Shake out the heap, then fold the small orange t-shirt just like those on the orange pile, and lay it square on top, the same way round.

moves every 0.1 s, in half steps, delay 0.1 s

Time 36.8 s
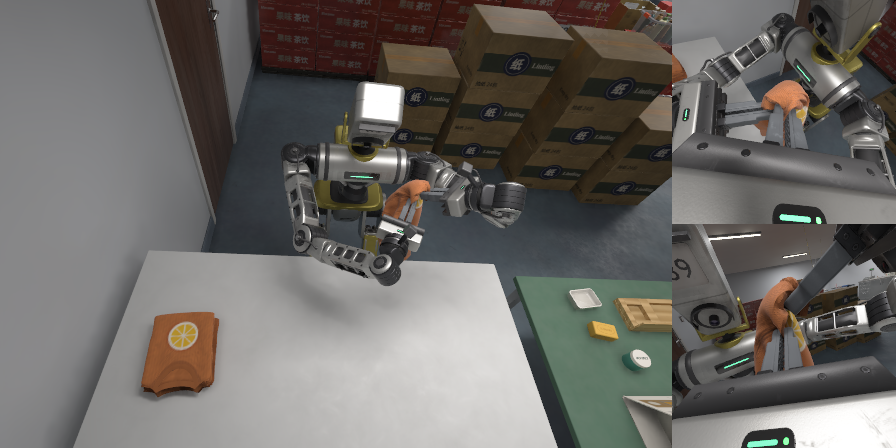C551 R570670409539486591592500461004e503712402 L575662408438557554565500576005e641682417

hold
hold
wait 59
R495500489497508501500 L494500491500494500500
R490500479494514501500 L489500480500486500500
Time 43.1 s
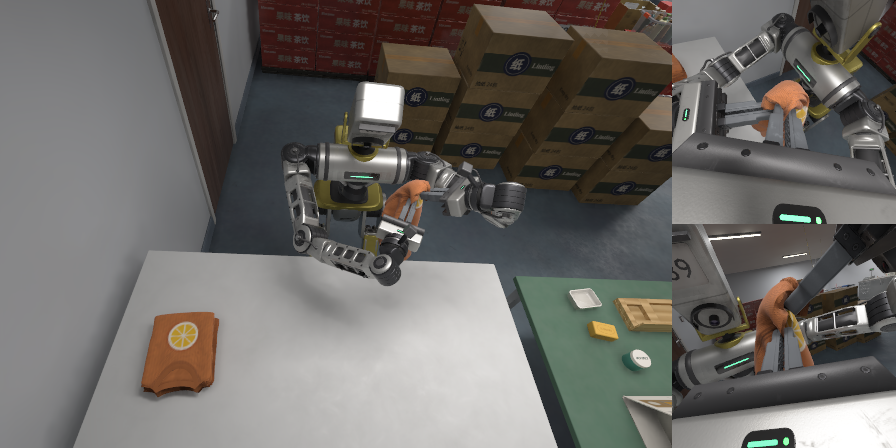C551 R570670408539486591592500461004e503712402 L575662408438557553565500576005e641682417

R485500473493516503500 L485500473500484500500
R486500471495516504500e469490493 L486500471500484500500
R486500471495516504500e467490494 L485500473500484500500
R487500474493516503500e470488494 L487500474500482500500
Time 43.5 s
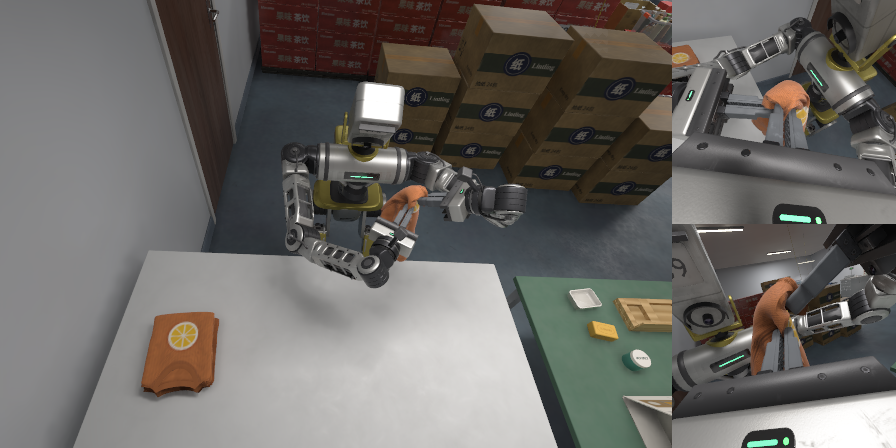C551 R567670402550491586586500450004e498711401 L572662403432558546556500583005e641682417

R491500482493516503500e473496496 L492500480500484500500
R495500487495516504500 L496500485500484500510
L498498492500490500507
L501498496500496500519
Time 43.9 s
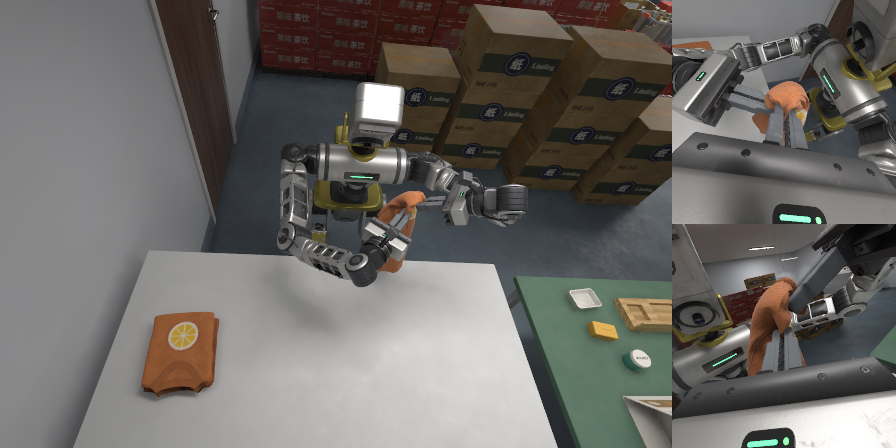C551 R565670398560496580580500440004e492710400 L570662398427558537545500589015e641681418

L503498495
L505496496500500500522
L507494497
L508492498
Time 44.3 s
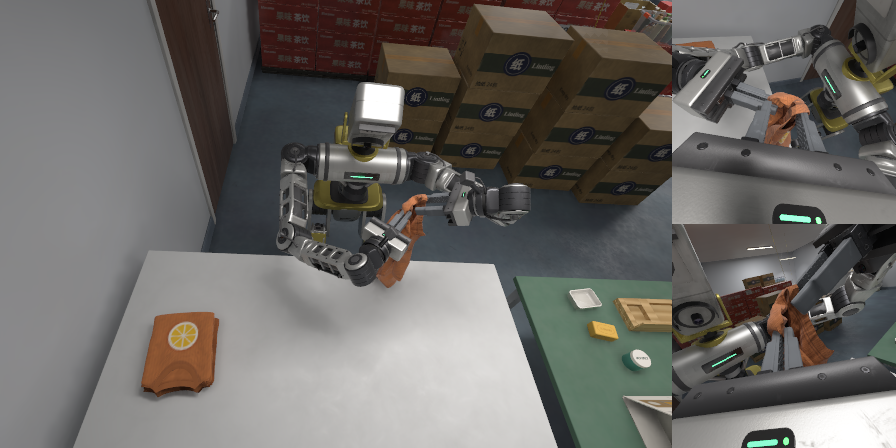C551 R565670398560496580580500440004e491710400 L571661398427558537545500589035e641681418

R498500499 L513488495501496503500
L518482488502492504503
R497500498 L525476486502492504500
R497500498 L529472483502492504500
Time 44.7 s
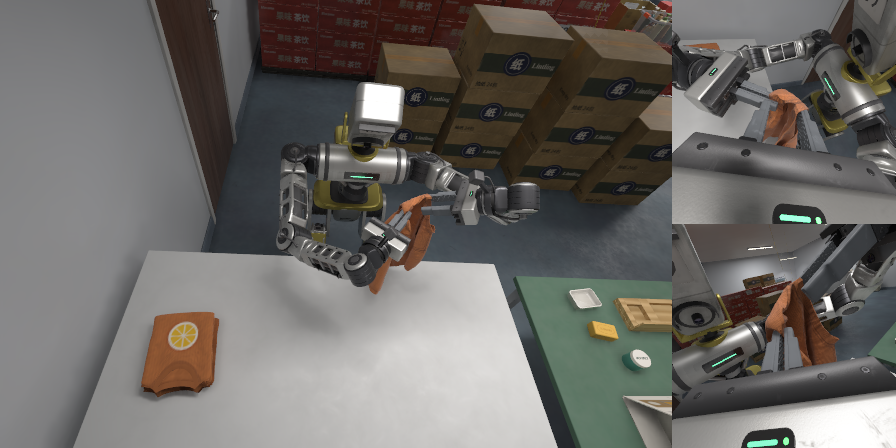C551 R565670398560496580580500440004e491710400 L574658396425556535542500591038e642680418

R495500497 L531476483502490504500
R495500497499502502500 L534484487502490504503
R491498496493512507500 L536496491502490508500
R488494496488520514500 L538510495504490512500e537522523
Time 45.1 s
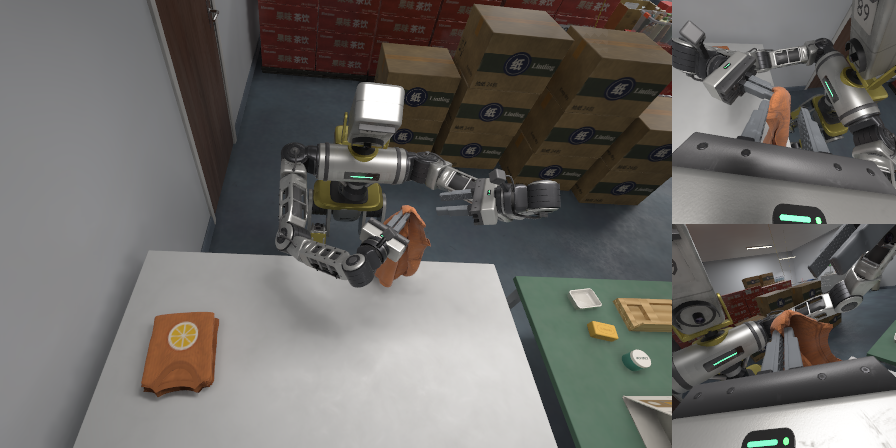C551 R564670398561497579579500439004e491710400 L581653393420553530535500594041e643679420

R483490496486524517500 L541522497504488512500
R481488496486524517500 L544532496504488512500
R477486494486524517500 L546542498504490512500
R474482492487524518500 L544548496504490512503
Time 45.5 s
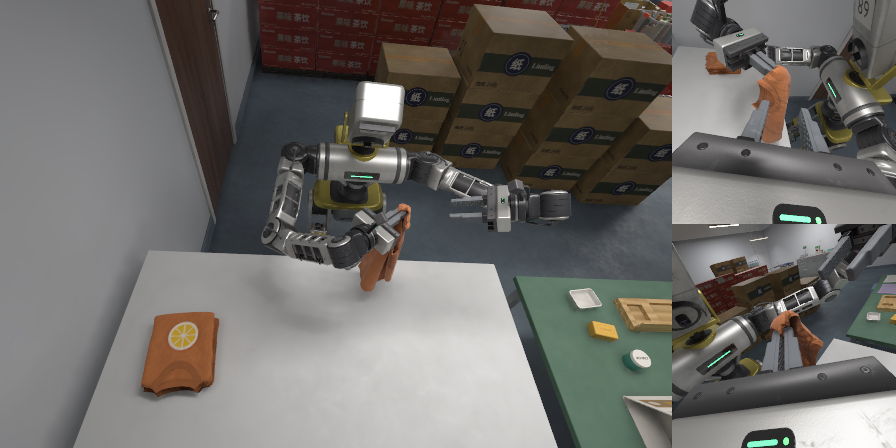C551 R560668397573513567567502426004e481706399 L590659392413544524527501596041e652685426

R473482493487524518500 L540548499504490512500
R475480495486522517500 L534548500504490512500
R475480495486522517500 L524548500504488512500
R477480494486524517500 L517546500504488512500
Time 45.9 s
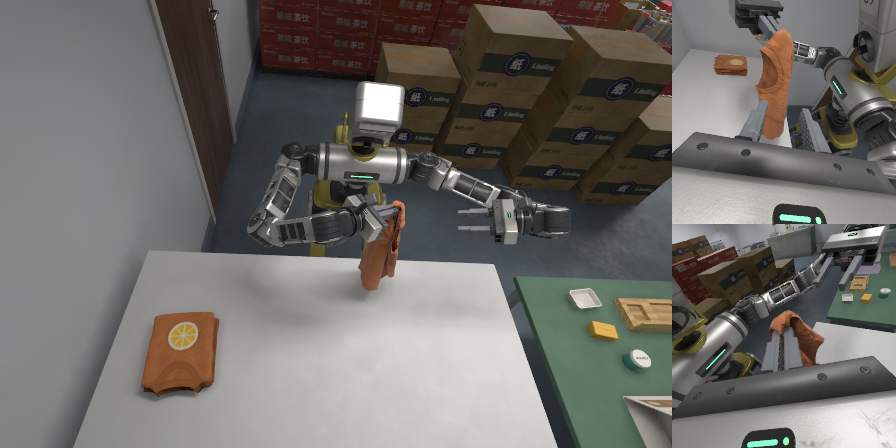C551 R555664395581530551553501415004e471699400 L598670392408535518519500598044e660695435

R479480495490522518500 L507544500502490511500e526520547
R480478494493520517500e475452512 L498544499500492510500
R481476492496520517500 L494546498502494508500
R481474492496520517500 L490546500502494508500
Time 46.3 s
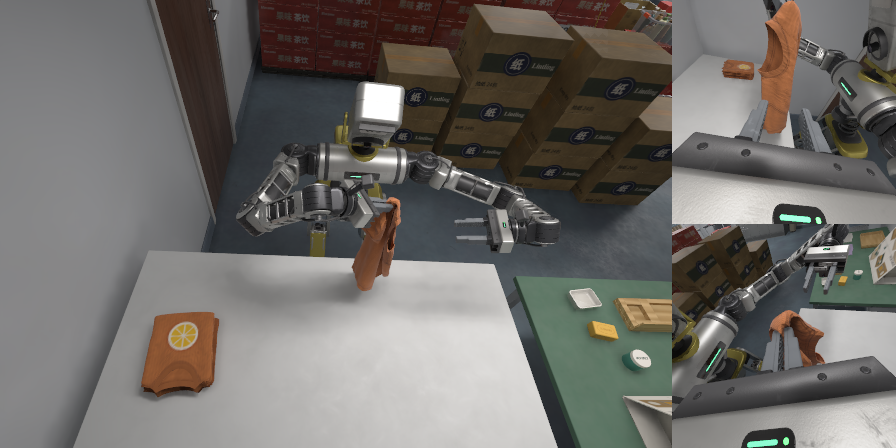C551 R550659394583544535538501408004e465689402 L599679392404527511512500599044e666700445

R480474494497520518500 L490546500500492510500
R482472495497520518500 L488546499500492510500
R483472493496520517500 L487544501500492510500
R483474493496520517500 L486542500500492510500
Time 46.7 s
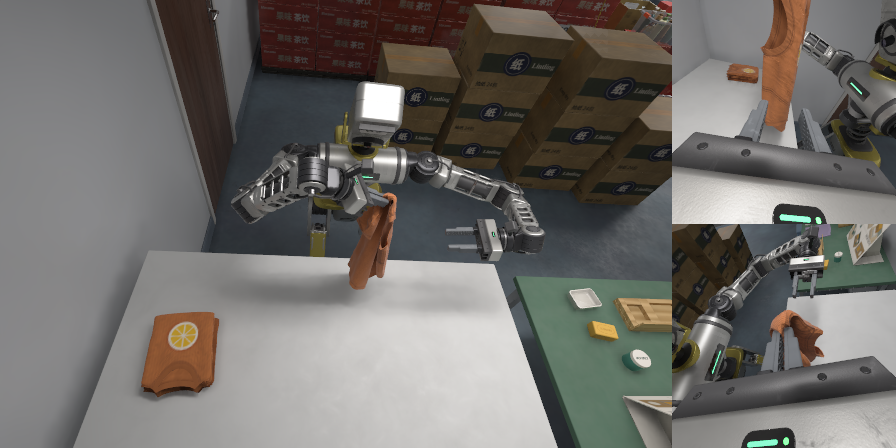C551 R546653392581555521524502403004e462679405 L597689392402520506506500600044e668704452

R485476494496520517500 L486538500500492510500
R489478495496520517500 L486534500502492508500
R492482497495520518500 L486528500502492508500e504514519
R492486497496518517500 L487520501500494510500e501522516
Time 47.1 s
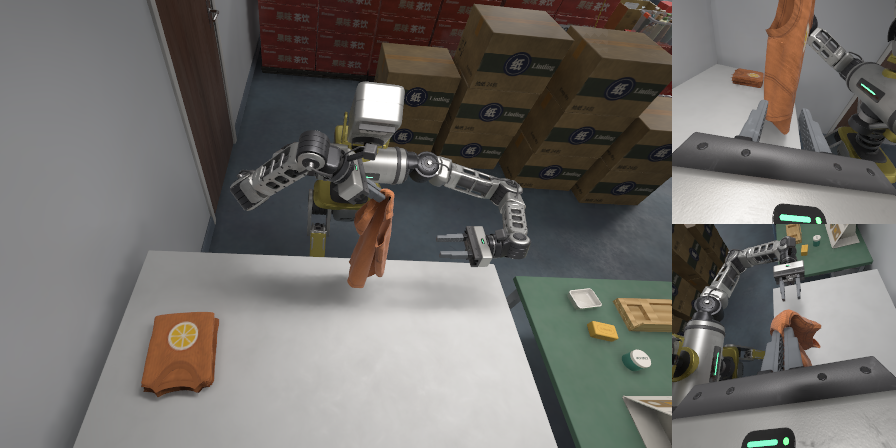C551 R543648391575566507509501400004e462670408 L594697391401513500500500600044e670705458

R496490499498512510500 L493510500500496507500e500518510
R498498499
L500500500
hold
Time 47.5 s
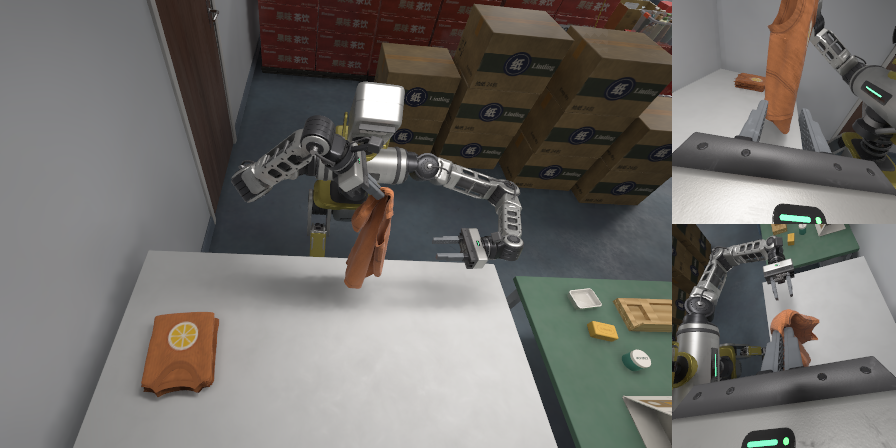C551 R542647391571571501501500400004e463664411 L592699392400509498498500600044e670708460

hold
hold
hold
hold
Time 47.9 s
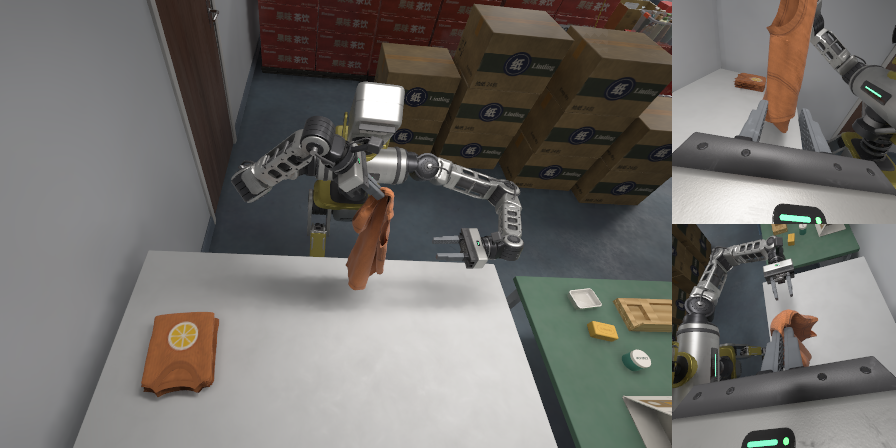C551 R542647391571571501501500400004e463665411 L592699392400509498498500600044e670708460

hold
hold
hold
hold
hold
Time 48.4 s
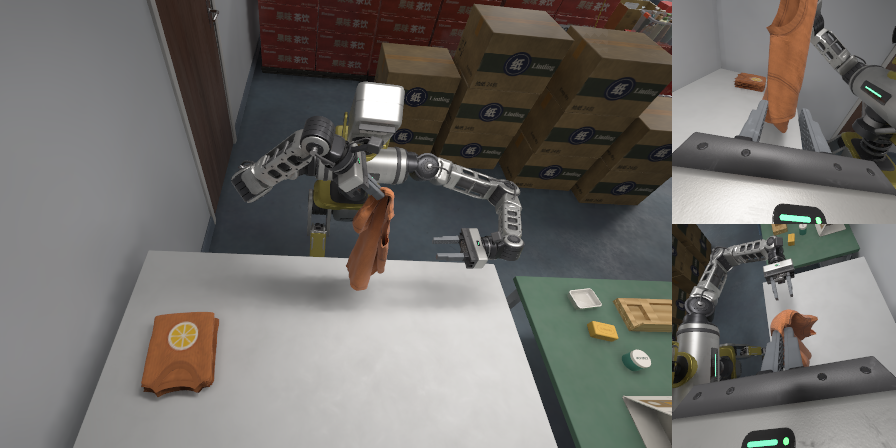C551 R542647391571571501502500400004e463665411 L592699392400509498498500600044e670708460

hold
hold
hold
hold
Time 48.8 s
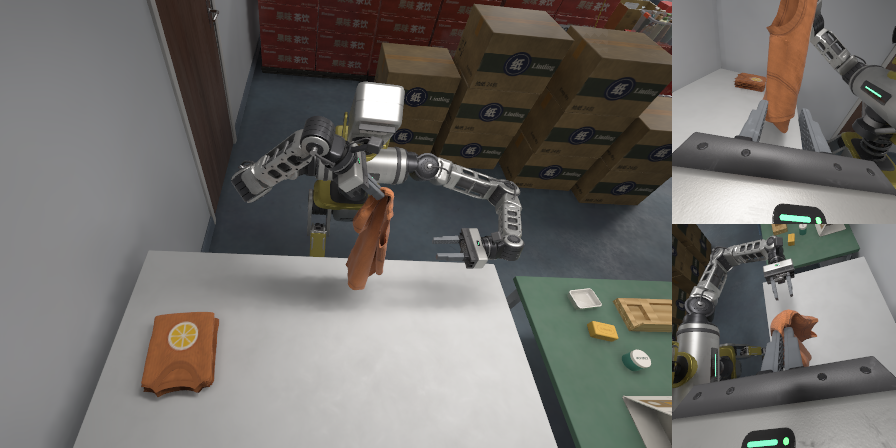C551 R542647391571571501502500400004e463665411 L592699392400509498498500600044e670708460

hold
hold
hold
hold
hold
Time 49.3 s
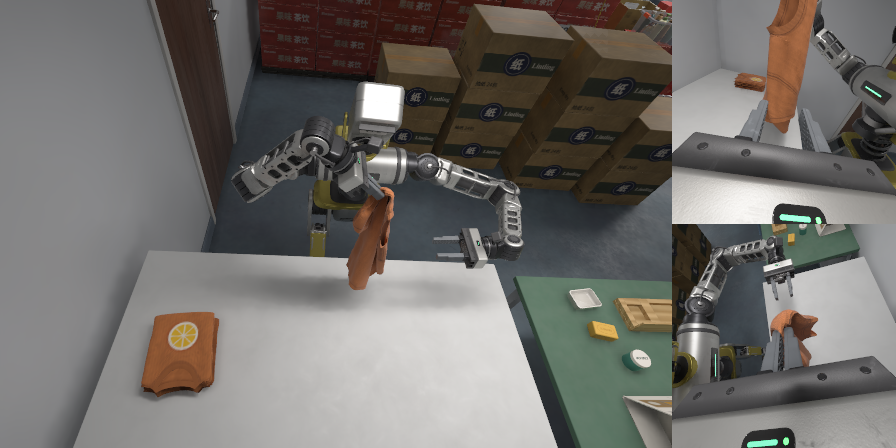C551 R542647391571571501502500400004e463665411 L592699392400509498498500600044e670708460

hold
hold
R502500504501490498500 L496502499500512500500
R502502508499482497500 L490504498502522501500e480540452
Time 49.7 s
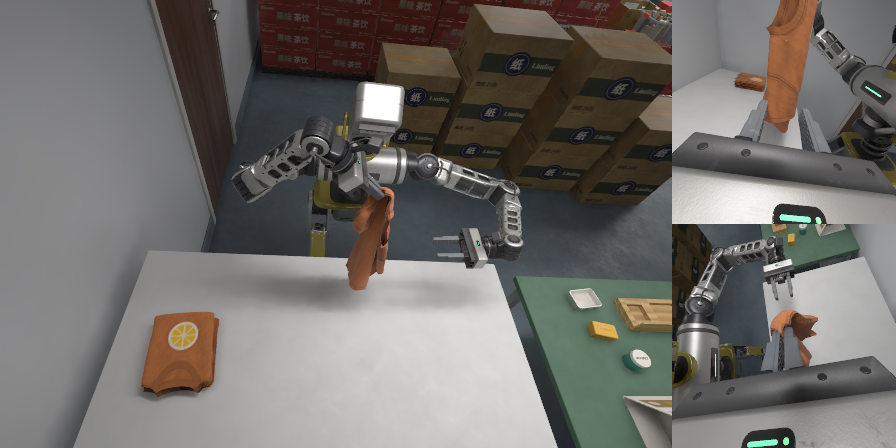C551 R542647391571570502502500400004e463665411 L592699392400509499499500600044e670708460

R502504511499478497500 L486508495501526503500e469554439
R501504516501478498500 L485508497501526503500e465552442
R502504518502478497500 L483508496501526503500e461546441
R503504517501478496500 L483508496501526503500e458540441
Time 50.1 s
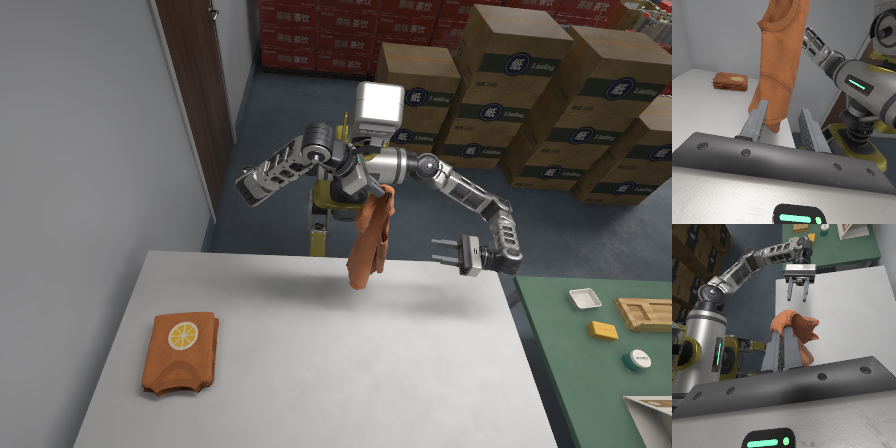C551 R543648394571569513518500402004e465666409 L589701391402507518518500598044e664718448

R503506517499478497500 L481508496501526503500e454536444
R504504519501478498500 L481506499501526503500e453530448
R502504518501478498500 L481506499501526503500
R501504516501478498500 L482506497501526503500
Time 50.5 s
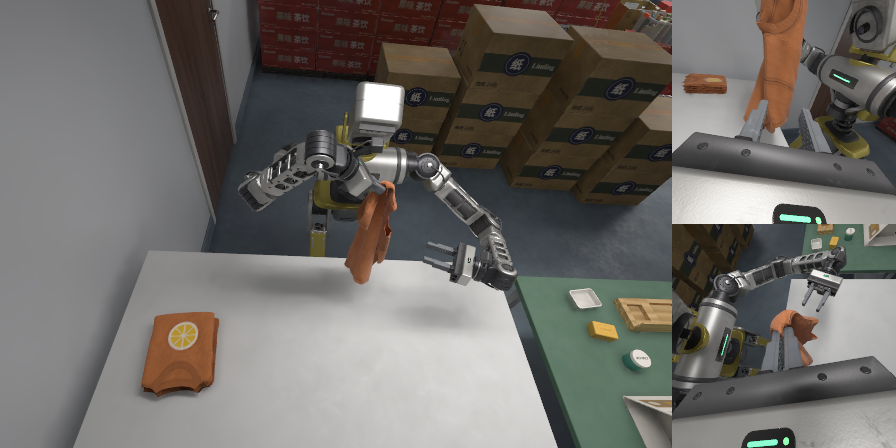C551 R543649398569567526534500406004e468668407 L585702390407505537537500593044e654726436

R501504516501480498500 L483506500502524501500
R501504516501482498500 L483506503502520501500
R501504516501484498500 L483506503502520501500
R503504517501484498500 L481506504502522501500
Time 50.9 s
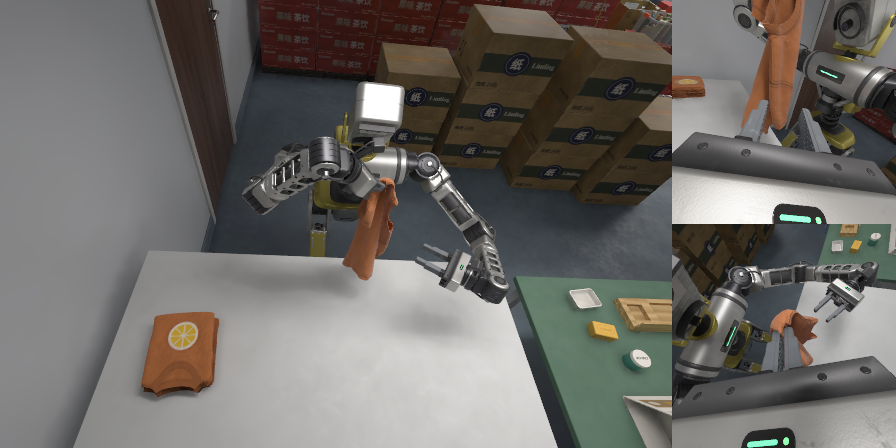C551 R544650401566566536548500412004e471670406 L582704390415503552552499585044e647727428

R503504517501482498500 L481506504502520501500
R501504516501482498500e506502499 L482506505500520500500
R501504516501484498500e506502499 L482506505499520502500
R501504516501484498500 L482504505501520503500
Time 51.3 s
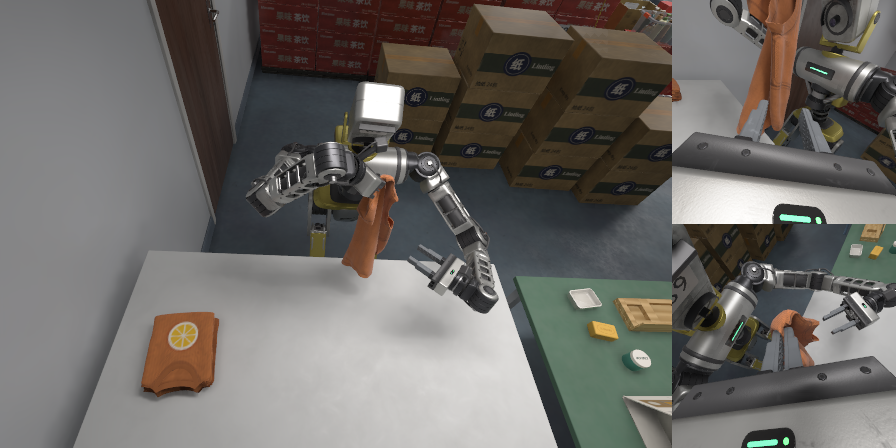C551 R544651404561565544559500419004e473671405 L578705391424502565565499576044e640727421

R503504514501482498500 L484504506502522501500e470492477
R502504511501482498500 L487504505502522501500e484472477
R500502510501484498500 L488502504502520501500e505442479
R500502507501486498500 L491502506500516500500e513434482
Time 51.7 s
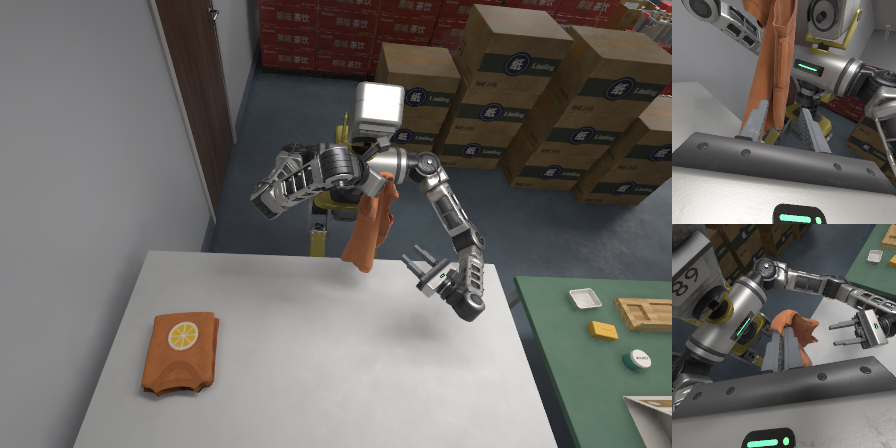C551 R544652407556564552569500427004e476672404 L574706392436500577577500564044e634725416

R501500503500490500500 L495502504500508500500e508458491
Le502486497
L500500500500500500500
hold
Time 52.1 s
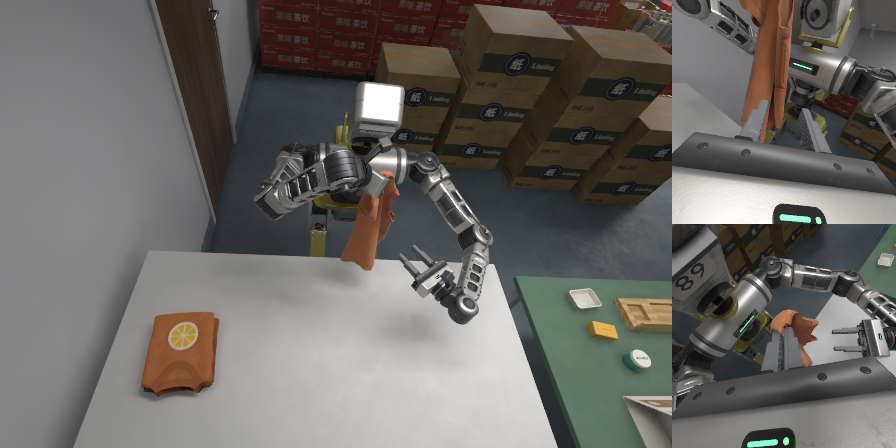C551 R544652408553564556573500431004e478672404 L573706393440500580580500560044e635716414

hold
R500500500
hold
hold
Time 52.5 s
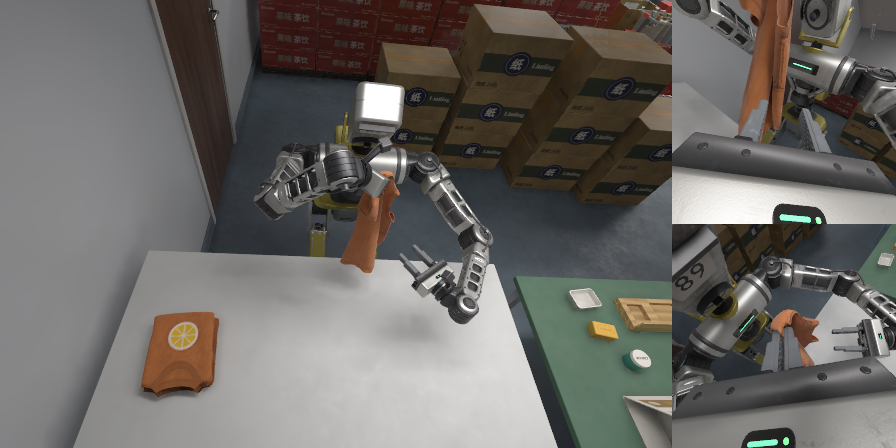C551 R544652408553564556573500431004e478672404 L573706393440500580580500560044e635716414

hold
hold
hold
hold
